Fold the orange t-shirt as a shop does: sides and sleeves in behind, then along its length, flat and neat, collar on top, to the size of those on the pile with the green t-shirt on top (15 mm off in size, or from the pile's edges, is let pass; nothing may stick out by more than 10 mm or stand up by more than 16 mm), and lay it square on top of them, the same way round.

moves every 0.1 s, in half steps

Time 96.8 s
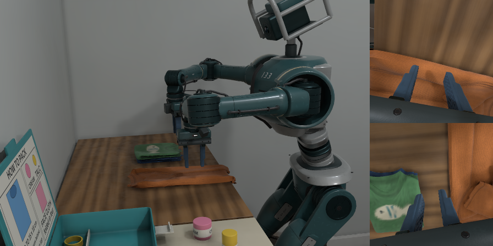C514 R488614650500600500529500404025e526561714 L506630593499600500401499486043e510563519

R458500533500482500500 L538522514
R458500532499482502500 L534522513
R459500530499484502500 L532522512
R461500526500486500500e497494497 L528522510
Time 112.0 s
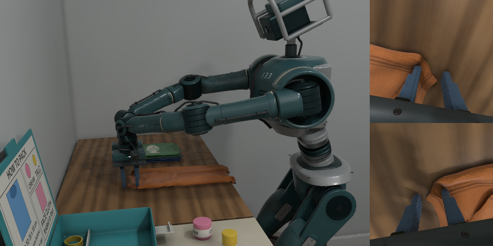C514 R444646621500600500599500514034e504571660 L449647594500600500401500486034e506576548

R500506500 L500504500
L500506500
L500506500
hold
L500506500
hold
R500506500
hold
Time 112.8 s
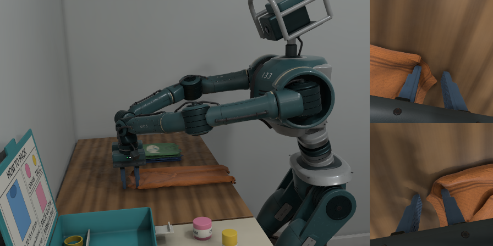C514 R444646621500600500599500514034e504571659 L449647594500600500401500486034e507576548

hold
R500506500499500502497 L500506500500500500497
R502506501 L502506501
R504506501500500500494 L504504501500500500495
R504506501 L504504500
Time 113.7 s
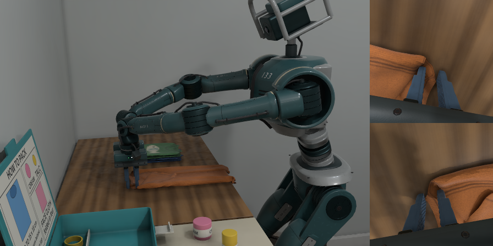C514 R445646621500600500599500514019e504570662 L451647594500600500401500486020e506576547

R504508501500500500497 L502506501500500500497
R506506502 L504506500
R506506502500500500496 L504506500500500500496
L504506500
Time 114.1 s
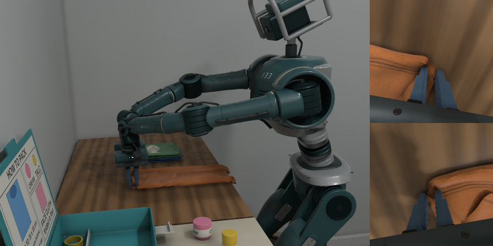C514 R446646621500600500599500514013e504570663 L451647594500600500401500486013e506576546

R506508502500502500494 L504506500500500500493
R508506501500502500494 L508506501500500500493
R508506503500500500500 L506506500
R504506501500500500495
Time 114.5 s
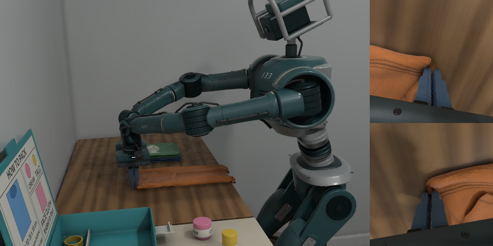C514 R447646621499600500599500514004e504569665 L452647594500600500401500486004e506576544

R502508501
hold
hold
R501506503
hold
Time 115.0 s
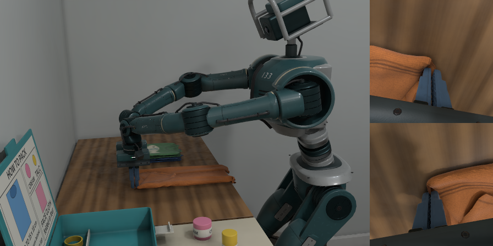C514 R447646621499600500599501513002e504569665 L453647594500600500401500486004e506576544

hold
R502500501501500498500 L502498501
R502494501 L502490501
R501488503501498498500 L502482501498500499495
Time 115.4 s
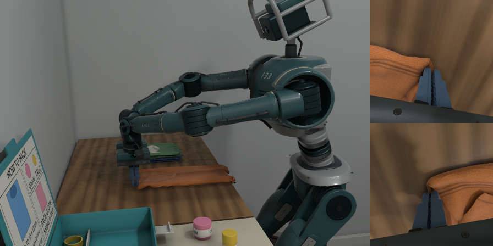C514 R447645621500600500599500514002e504569665 L453646594500600500401500486003e506576544

R501482503 L504478501
R504478501 L504478501
R504478501 L504478500
R506476502 L506476500
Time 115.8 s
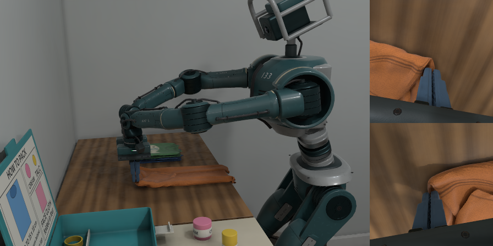C514 R448640622501600500599499514002e504566667 L454641595500600499401500486002e506573543

R508474501 L508474501
R510474502 L510474502
R512476502 L510474502
R513474500 L513474500
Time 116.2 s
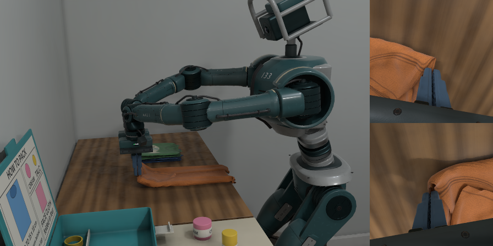C514 R450635622500600500599500514002e505563670 L456635595500600499401500486002e506570540

R515472501499500502500 L516474502499500502500
R518474504499500504500e505470525 L518474504500502504500
R519474505498500506500 L518474503500500506500
R522476504499500508500 L520476503499500508500e501478479
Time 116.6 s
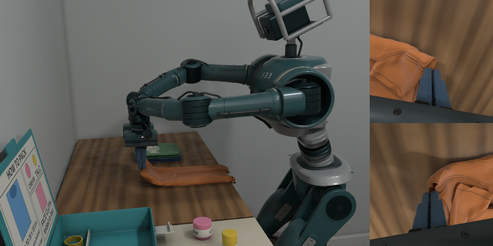C514 R454629622497600499599503514002e506557675 L460630596496600499401496486002e506567536

R522478504499500508500 L522478504499500508500e501474481
R522480504499500508500 L524482505500500506500e500482483
R522484504500500506500 L524484505498500506500
R522488504499500508500 L522488504497500508500
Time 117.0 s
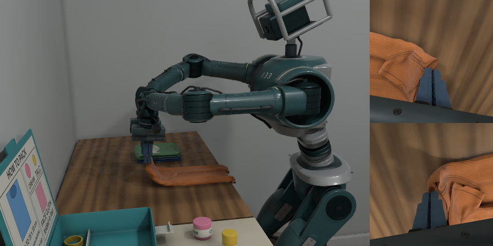C514 R459625623490600499598510514002e508552681 L465626597491600498401490487002e507563532

R524490505499500508500 L522488504498500510500
R523490506499500508500 L522490504499500508500
R522490504499500508500 L522490504499500508500
R519492505499500508500 L522494504499500508500
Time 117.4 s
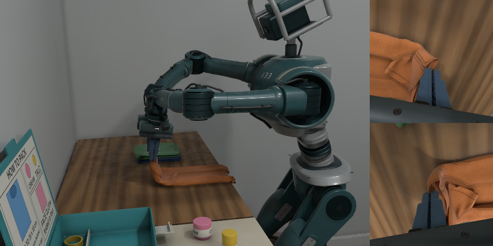C514 R464623624484599498598516514002e510550687 L470623598484599498402483487002e507561530

R521494506499500508500 L522494504499500508500
R522496504497500508500 L520494503499500508500
R520494503497500508500 L518494503499500508500
R519496505499500508500 L518496503499500508500
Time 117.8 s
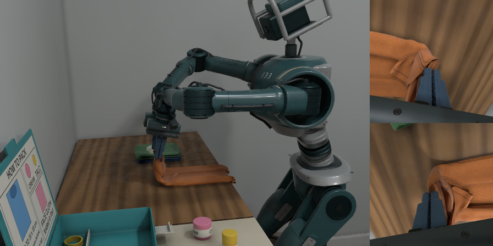C514 R468621625478597496596522514002e513548691 L474622598477597497403477487002e507559528

R518498504499500508500 L518498504497500508500
R510500502 L511500504
L504500501499500502500
R500500500
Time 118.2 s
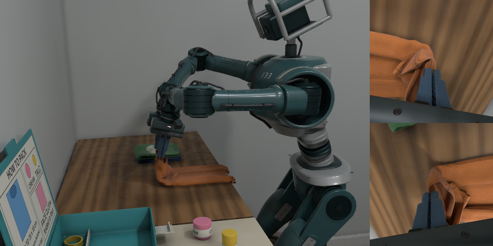C514 R470621626475597496596525514002e514547694 L476622599475597496404474487002e507559528

hold
hold
hold
R504494500501500503500 L506494500499500502500
R510488502 L510488502499500504500
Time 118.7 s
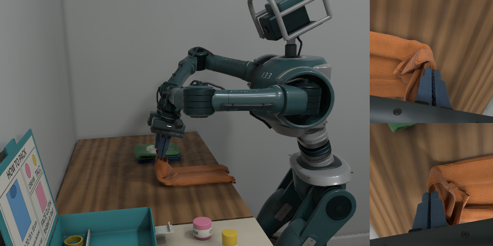C514 R471621626474597496596526514002e514547694 L477621599474596496404473487002e508558528

R514484503500500504500 L515484501500500504500
R515482501498500506500e510480508 L516484502500500504500
R516482502498500506500e510482508 L516482502499500504500
R518482503500500504500 L516482502498500506500
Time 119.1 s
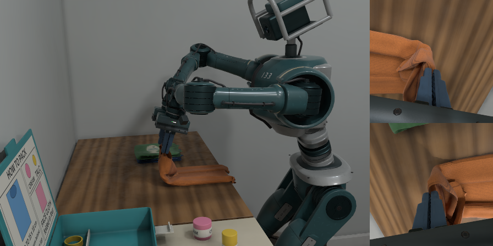C514 R474617626471596496595530514002e516543696 L480618599471595496405470487002e508556528

R520482503500500504500 L521482501498500506500
R521480501500500506500 L521480501500500506500
R521480501500500506500 L523478502500500506500
R523480502500500506500 L523480500498500506500
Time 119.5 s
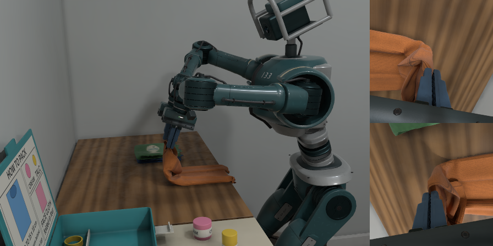C514 R479612626467594495593534514002e518541698 L485613599466594495407466487002e508553527

R523480502498500506500 L525482503498500506500
R523482502498500506500 L525482503500500506500e502480505
R523484502500500506500 L523484502500500506500
R523484502500500506500 L521486501499500504500
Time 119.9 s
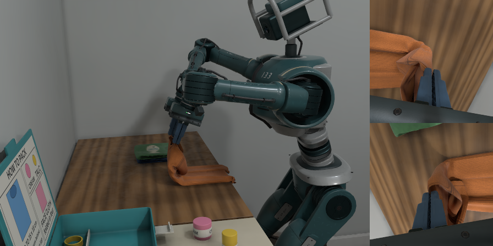C514 R484609627462592494591538513002e520539701 L490610600462592495409461488002e509550528

R521486501500500504500 L521486501499500504500
R518488503500500504500 L518486503500500504500
R516490502 L516488502500500504500
R515490501499500504500 L515490501499500504500
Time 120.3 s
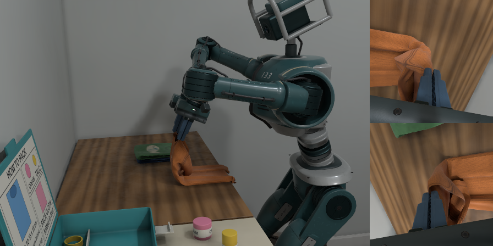C514 R488606627460591494590541513002e522537702 L494607600459591494410459488002e509548529

R510494502 L511496500
hold
hold
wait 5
R498500499 L498498499
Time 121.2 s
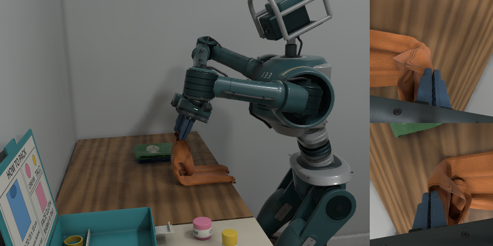C514 R489605627459591494590542513002e523537703 L494607600459591494410458488002e509547529

R496500499 L496498500 B498500500
R494500500 L494500500 B497500500
R494500500 L494500500 B496500500
R490500498 L490500498 B495499500
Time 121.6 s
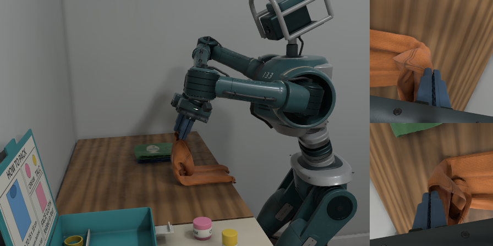C514 R489605627459591494590542513002e523537702 L494606600459591494410458488002e510547529

R488500498 L488500498 B494499499
R487500500 L488500498 B493499499
R485500499 L485500499 B492500500
R482500497 L482500497 B491499500
